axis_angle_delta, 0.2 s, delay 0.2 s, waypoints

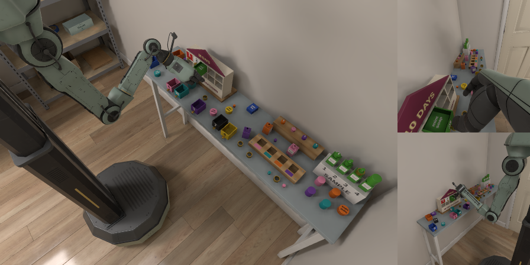R 626 -56 165, 65 3 -76, -6 -99 -9, 38, tips 20 17 149, 20 95 150, 8 53 90, -13 48 80. Base. Camera 72 -767 1008, 34 44 -83, 77 -63 -2

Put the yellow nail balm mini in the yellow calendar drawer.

position: 0.1 0.0 -1.0; rotation: -0.98 0.08 -0.17 4.7; gripper: 3.8; thumb: 0.0 0.0 0.0; index: 0.0 -0.1 0.0; middle: 0.0 0.0 0.0; ring: 0.0 0.0 0.0
base: 0.0 0.0 -0.1
